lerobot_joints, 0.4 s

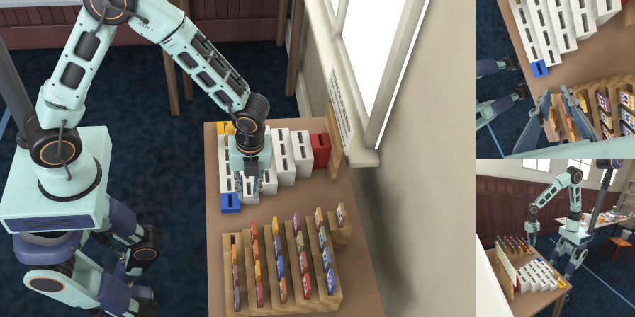R joints -22 28 -29 116 21 42 -111, 460 -19 148, 0 1 -100, 100 0 0, 26. Torso joints 389. Base. Camera 383 -730 1153, 4 63 -78, 100 -7 0
{"j1.pos": -21.6, "j2.pos": 27.5, "j3.pos": -29.5, "j4.pos": 115.9, "j5.pos": 21.1, "j6.pos": 41.6, "j7.pos": -110.8, "grip.pos": 19, "t1.pos": 388.9, "forward.pos": 0.0, "left.pos": 0.0, "turn_left.pos": 0.0}

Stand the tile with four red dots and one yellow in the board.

{"j1.pos": -10.8, "j2.pos": 31.8, "j3.pos": -27.7, "j4.pos": 112.4, "j5.pos": 22.6, "j6.pos": 40.9, "j7.pos": -120.4, "grip.pos": 19, "t1.pos": 388.6, "forward.pos": 0.0, "left.pos": 0.1, "turn_left.pos": 0.0}
